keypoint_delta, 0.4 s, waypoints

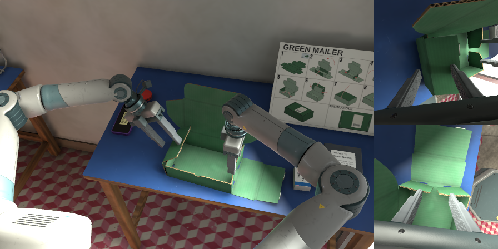R 98 995 668, 0 100 1, -34 1 -94, 63. L -119 973 746, 51 84 -18, 79 -54 -29, 69. Base. Camera 1080, -5 76 64, 100 6 0

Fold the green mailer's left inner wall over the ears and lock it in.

R501510500501500502498498494 L528531489475525510494497503 B500500500
